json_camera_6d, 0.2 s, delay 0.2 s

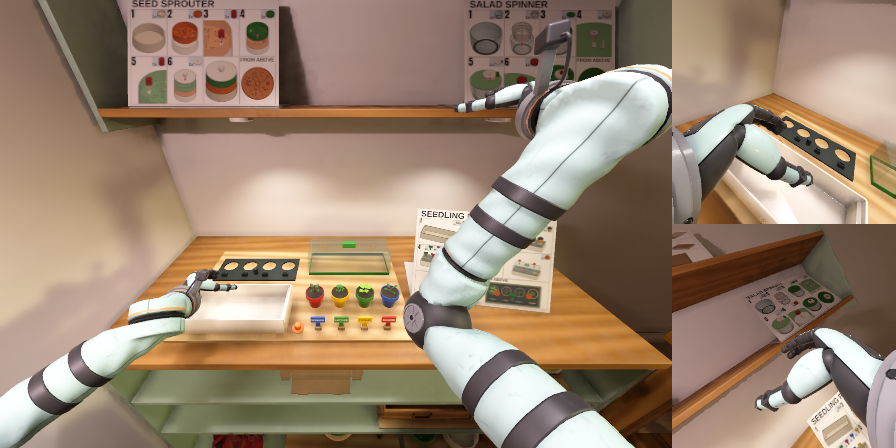R 241 -207 380, -50 -32 80, 84 -42 35, 69, tips 13 -1 105, 18 79 106, 3 80 105. L -291 146 577, 48 14 87, 82 29 -49, 69, tips 13 1 105, 18 -79 106, 4 -80 105. Base. Camera 597, 0 -86 -50
{"right": {"position": [0.241, -0.207, 0.380], "rotation": [-0.223, -0.850, -0.477, 0.836, -0.418, 0.354], "gripper": 0.069, "thumb": [0.013, -0.001, 0.105], "index": [0.018, 0.079, 0.106], "middle": [0.003, 0.080, 0.105]}, "left": {"position": [-0.291, 0.146, 0.577], "rotation": [0.320, -0.947, -0.023, 0.820, 0.288, -0.495], "gripper": 0.069, "thumb": [0.013, 0.001, 0.105], "index": [0.018, -0.079, 0.106], "middle": [0.004, -0.080, 0.105]}, "base": [0.000, 0.000, 0.000]}

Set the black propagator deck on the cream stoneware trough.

{"right": {"position": [0.188, -0.141, 0.428], "rotation": [-0.368, -0.853, -0.370, 0.738, -0.510, 0.443], "gripper": 0.036, "thumb": [0.013, 0.015, 0.104], "index": [0.018, 0.066, 0.105], "middle": [0.003, 0.067, 0.105]}, "left": {"position": [-0.291, 0.146, 0.577], "rotation": [0.320, -0.947, -0.023, 0.820, 0.289, -0.495], "gripper": 0.036, "thumb": [0.013, -0.015, 0.105], "index": [0.018, -0.066, 0.105], "middle": [0.004, -0.067, 0.105]}, "base": [0.000, 0.000, 0.000]}
